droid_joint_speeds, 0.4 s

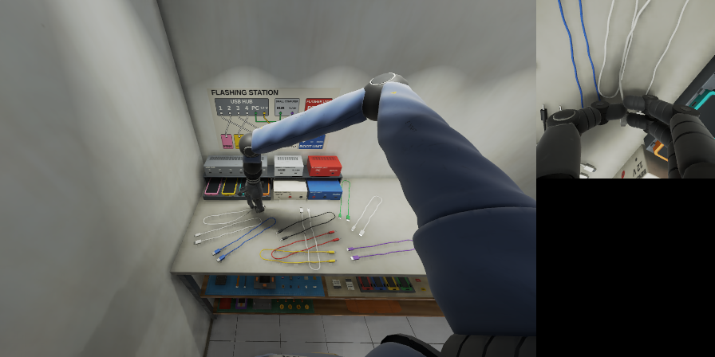R joints 100 21 -118 102 -64 3 149, 734 -43 67, 1 0 -100, 94 34 1, 0, tips 0 -11 158, 15 6 158, -15 13 161. Torso joints 750. Base. Camera 142 -19 755, 75 -11 -65, -15 -99 0

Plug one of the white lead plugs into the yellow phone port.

[0.11, -0.31, -0.05, -0.15, 0.07, 0.17, -1.06, 1.00, 0.000, 0.000, 0.000, 0.000, -0.003, -0.001, 0.000, 0.000, 0.000, -0.001, 0.000, 0.000, 0.000]
